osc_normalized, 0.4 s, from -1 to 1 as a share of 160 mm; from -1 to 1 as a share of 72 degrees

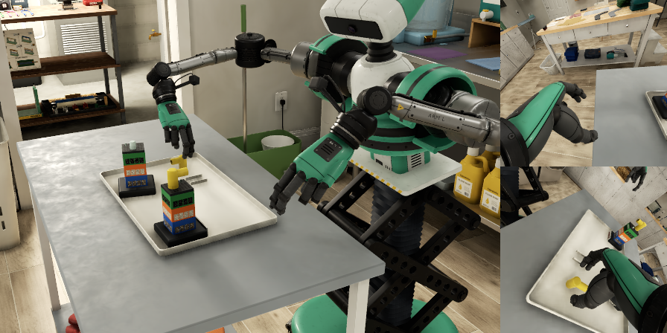R 515 -293 66, 0 0 -100, -8 100 0, 62, tips 15 7 125, 24 84 125, 6 84 125, -10 40 66, -21 39 60. L 510 346 209, 19 -36 -91, -89 -45 -1, 71, tips 15 -3 124, 24 -90 125, 6 -90 125, -10 -41 66, -21 -39 60. Base. Camera 962 1161 685, -38 -83 -41, -91 42 -1

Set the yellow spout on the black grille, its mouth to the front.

[-0.001, -0.004, -0.161, 0.000, 0.000, 0.000, 0.24, 0.000, 0.051, 0.000, 0.000, -0.039, 0.001, 0.000, -0.045, 0.001, 0.000, 0.000, 0.000, 0.000, 0.000, 0.000, 0.000, 0.000, 0.000, 0.000, 0.000, 0.000, -0.49, 0.000, 0.000, 0.000, 0.000, 0.000, 0.000, 0.000, 0.000, 0.000, 0.000, 0.000, 0.000, 0.000, 0.000, 0.000, 0.000, 0.000, 0.000]
